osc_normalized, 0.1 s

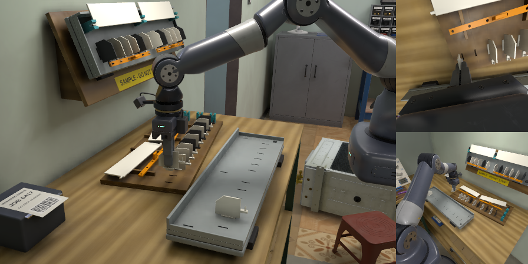R 608 305 79, 0 0 -100, 11 -99 0, 1. Base. Camera 265 1096 467, 30 -89 -34, -94 -33 2

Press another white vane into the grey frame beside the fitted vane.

[-0.087, 0.042, 0.117, -0.002, 0.000, -0.013, 0.99, 0.000, 0.000, 0.000]
